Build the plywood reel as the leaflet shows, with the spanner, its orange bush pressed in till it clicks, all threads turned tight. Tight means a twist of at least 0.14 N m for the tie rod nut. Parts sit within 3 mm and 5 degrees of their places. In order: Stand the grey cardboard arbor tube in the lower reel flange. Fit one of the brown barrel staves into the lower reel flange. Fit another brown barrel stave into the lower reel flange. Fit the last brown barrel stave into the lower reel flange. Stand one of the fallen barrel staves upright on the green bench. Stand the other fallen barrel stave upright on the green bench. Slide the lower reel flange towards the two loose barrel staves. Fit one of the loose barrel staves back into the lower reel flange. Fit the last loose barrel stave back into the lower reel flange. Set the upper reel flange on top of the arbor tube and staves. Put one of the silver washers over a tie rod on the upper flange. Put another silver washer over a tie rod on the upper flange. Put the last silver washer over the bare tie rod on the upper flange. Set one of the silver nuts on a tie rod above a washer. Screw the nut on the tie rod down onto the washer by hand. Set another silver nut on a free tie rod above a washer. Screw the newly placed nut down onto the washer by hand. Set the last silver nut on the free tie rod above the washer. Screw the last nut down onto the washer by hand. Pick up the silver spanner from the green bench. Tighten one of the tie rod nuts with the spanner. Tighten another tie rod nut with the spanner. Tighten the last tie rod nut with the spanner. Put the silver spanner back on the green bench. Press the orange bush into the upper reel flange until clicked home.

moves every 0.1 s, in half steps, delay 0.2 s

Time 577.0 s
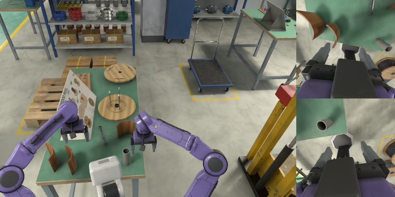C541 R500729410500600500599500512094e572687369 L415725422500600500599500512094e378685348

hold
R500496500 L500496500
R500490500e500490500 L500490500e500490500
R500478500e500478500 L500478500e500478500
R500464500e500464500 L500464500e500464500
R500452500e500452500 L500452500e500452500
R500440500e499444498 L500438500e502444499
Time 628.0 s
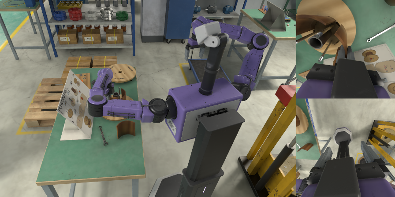C541 R578674549500600500594500534094e657632524 L441748525501600499457499410009e444679442

hold
hold
hold
hold
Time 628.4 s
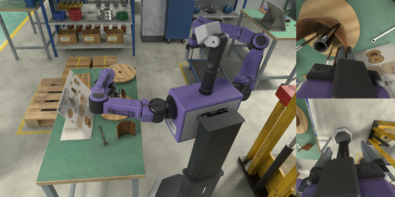C541 R578674549500600500594500534094e657632524 L442749527500600500455500411009e444679444

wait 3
L504508505
L506516508
L507520509
L505520506
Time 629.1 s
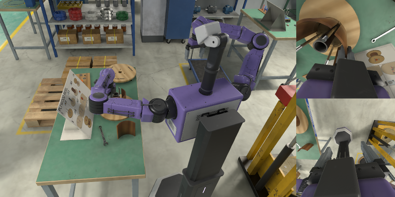C541 R578674549500600500594500534094e657632524 L443750527500600500455500411009e444679445

L502518503
L500516500
L500516500
L500514500502500499500
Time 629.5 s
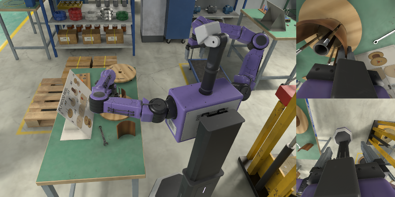C541 R578674549500600500594500534094e657632524 L443753528500600500455500411009e444680446

L500512500
hold
hold
L502502499
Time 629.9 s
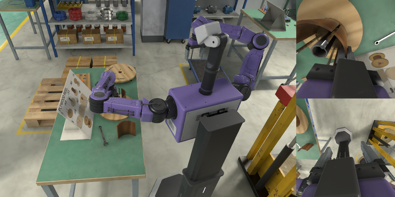C541 R578674549500600500594500534094e657632524 L443755528500600500455500411009e444680446

hold
hold
hold
L500502500500500500519
hold
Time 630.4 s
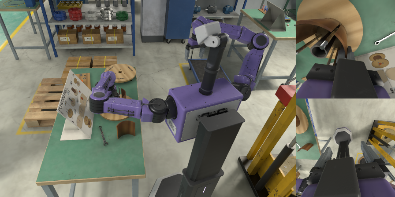C541 R578674549500600500594500534094e657632524 L443755528500600501455500411010e444680446

hold
hold
L500496500
L502478499
L500454500
